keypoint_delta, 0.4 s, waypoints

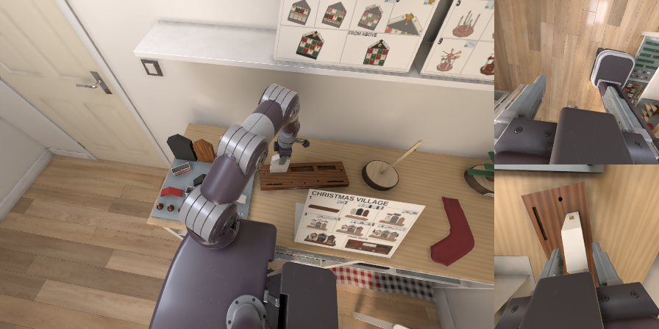R 165 804 522, 0 100 1, -5 -1 100, 48. L -433 621 -453, 0 100 0, 17 0 98, 94. Base. Head -80 59. Camera 962, 0 86 52, 100 0 0

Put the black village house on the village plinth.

R488461501499501500499501500 L500500500500500500500500500 B500500500
